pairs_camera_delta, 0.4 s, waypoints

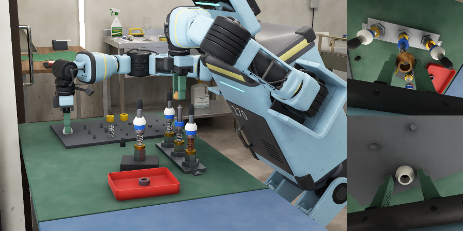R -380 42 1781, -1 97 26, 23 25 -94, 46. L 17 -65 1511, -1 97 25, 34 24 -91, 34. Base. Camera 531, 1 -97 -25

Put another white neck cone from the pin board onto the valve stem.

R: position x=+0 y=+7 z=+1 rotation rx=+0.2 ry=+0.0 rz=-0.1 grip=-40 | L: position x=-17 y=+13 z=-87 rotation rx=+0.1 ry=+0.0 rz=-0.2 grip=-33 | base forward=+0 left=+0 turn_left=+0.0
